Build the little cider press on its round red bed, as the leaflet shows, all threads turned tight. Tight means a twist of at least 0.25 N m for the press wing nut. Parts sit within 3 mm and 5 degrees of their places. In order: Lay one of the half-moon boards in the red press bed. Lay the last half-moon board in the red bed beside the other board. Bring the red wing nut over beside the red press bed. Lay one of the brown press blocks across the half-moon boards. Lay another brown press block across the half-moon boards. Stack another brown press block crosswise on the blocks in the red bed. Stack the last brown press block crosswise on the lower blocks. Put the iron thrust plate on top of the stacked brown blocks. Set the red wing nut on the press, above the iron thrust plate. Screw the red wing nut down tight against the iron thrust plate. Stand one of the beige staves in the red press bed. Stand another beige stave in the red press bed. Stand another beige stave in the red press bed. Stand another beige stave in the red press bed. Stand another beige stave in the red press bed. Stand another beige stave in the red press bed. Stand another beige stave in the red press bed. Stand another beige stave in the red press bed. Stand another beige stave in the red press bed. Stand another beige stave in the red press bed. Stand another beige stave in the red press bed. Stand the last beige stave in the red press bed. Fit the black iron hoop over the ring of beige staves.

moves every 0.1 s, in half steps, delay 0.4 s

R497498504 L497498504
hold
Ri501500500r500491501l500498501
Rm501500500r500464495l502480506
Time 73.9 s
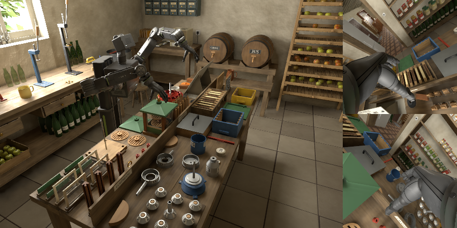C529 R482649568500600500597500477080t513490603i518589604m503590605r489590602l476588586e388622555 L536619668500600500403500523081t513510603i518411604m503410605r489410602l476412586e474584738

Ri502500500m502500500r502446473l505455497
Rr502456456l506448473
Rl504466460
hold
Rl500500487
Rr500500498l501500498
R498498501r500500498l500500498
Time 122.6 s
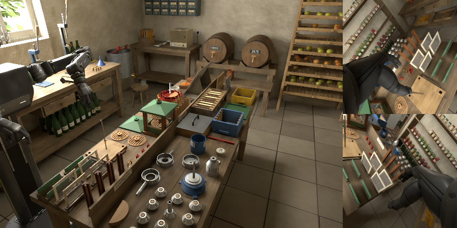C529 R342640445500600500600500498064t513501604i520578606m505578605r491534555l482533550e256600408 L384639531500600500438500578064t513499604i520423605m505423605r491466555l482468550e362595627

B498467500
B498470500
B498473500
B499476500
B499480500
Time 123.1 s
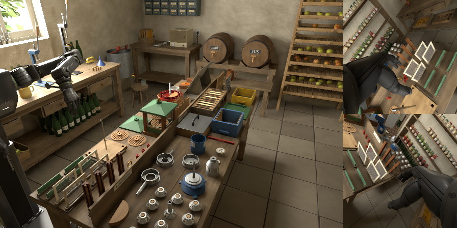C529 R331639427500600500600500498064t513501604i520578606m505578605r491534555l482533550e244600389 L373639513500600500438500578064t513499604i520423605m505423605r491466555l482468550e351595608

B499484500
B499487500
B499491500
B500494500
hold
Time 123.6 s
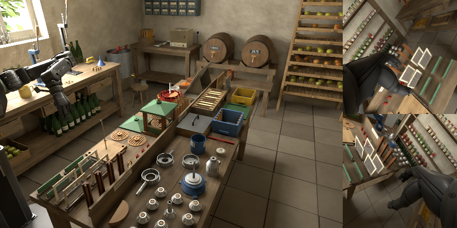C529 R324640416500600500600500498064t513501604i520578606m505578605r491534555l482533550e237600377 L366639501500600500438500578064t513499604i520423605m505423605r491466555l482468550e344595596

B500497503
B500495509
B500490517
B500485524
B500480531
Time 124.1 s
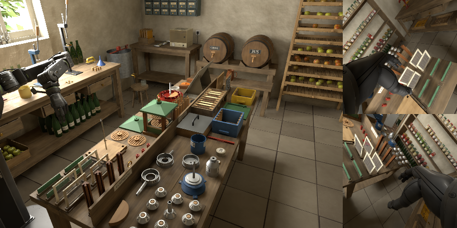C529 R322639413500600500600500498064t513501604i520578606m505578605r491534555l482533550e235600373 L364639498500600500438500578064t513499604i520423605m505423605r491466555l482468550e342595592

B501477537
B501473543
B501469549
B502465555
B502463561
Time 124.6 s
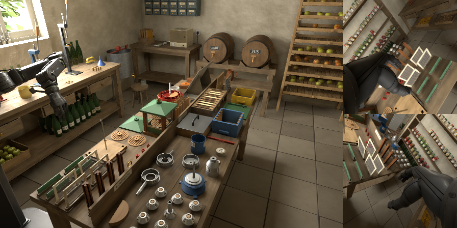C529 R327639413500600500600500506064t513501604i520578606m505578605r491534555l482533550e242600367 L362639502500600500431500573064t513499604i520423605m505423605r491466555l482468550e333595593

B503460566
B503457570
B503454573
B503452577
B504450580
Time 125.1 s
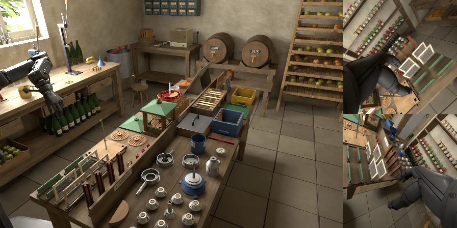C529 R337639415500600500597500526064t513501604i520578606m505578605r491534555l482533550e261600353 L353639509500600500418500558064t513499604i520423605m505423605r491466555l482468550e309595593

B504448583
B504447584
B504447586
B504447586
B504446587
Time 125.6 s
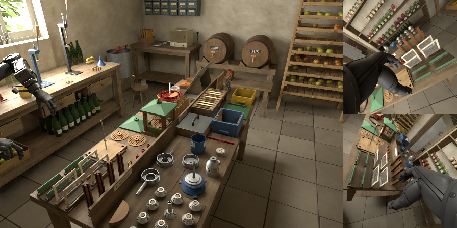C529 R350639420500600500586500552064t513501604i520578606m505578605r491534555l482533550e294600340 L340639515500600500405500533064t513499604i520423605m505423605r491466555l482468550e274595583

B504446586
B504447585
B504448583
B504449582
B504451579
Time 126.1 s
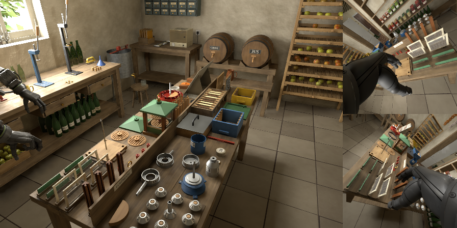C529 R363639431500600500565500576064t513501604i520578606m505578605r491534555l482533550e335600337 L323639517500600499400500501064t513499604i520423605m505423605r491466555l482468550e240595562

B504454575
B503456571
B502458568
B502461563
B502464558
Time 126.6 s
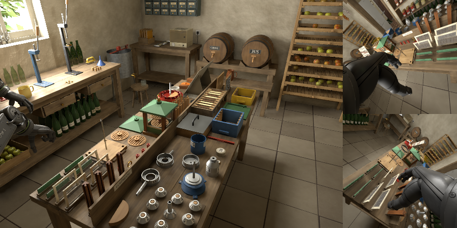C529 R372639443500600500539500592064t513501604i520578606m505578605r491534555l482533550e373600346 L308639514500600500404500471064t513499604i520423605m505423605r491466555l482468550e214595531

B502468552
B501471546
B501475540
B501479534
B500483527
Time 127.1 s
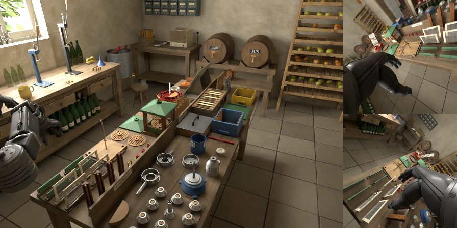C529 R375639455500600500517500599064t513501604i520578606m505578605r491534555l482533550e400600361 L297639509500600500414500450064t513499604i520423605m505423605r491466555l482468550e201595503

B500488520
B500492513
hold
hold
hold
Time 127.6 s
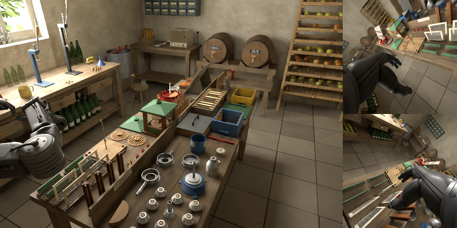C529 R376640462500600500504500600064t513501604i520578606m505578605r491534555l482533550e414600373 L291639505500600500421500439064t513499604i520423605m505423605r491466555l482468550e197595485

hold
hold
hold
B500499500
B500495500
